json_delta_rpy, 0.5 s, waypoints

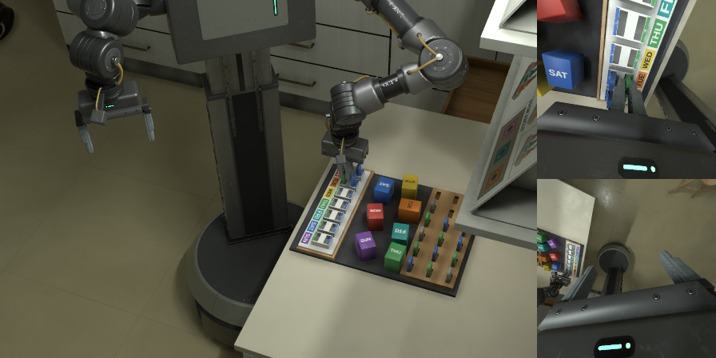R 542 -327 521, 0 0 -100, 0 -100 0, 110. L 326 192 63, 0 0 -100, -59 -81 0, 7. Base. Camera 1781 -226 1606, -69 10 -71, 22 97 -7

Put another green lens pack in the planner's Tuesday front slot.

{"right": {"position": {"x": 0.0, "y": 0.2, "z": 0.0}}, "left": {"position": {"x": -0.5, "y": 0.7, "z": -4.8}, "rotation": {"roll": 0.0, "pitch": -0.1, "yaw": 0.2}, "grip": 0.20}, "base": {"forward": -0.1, "left": 0.0, "turn_left": 0.0}}
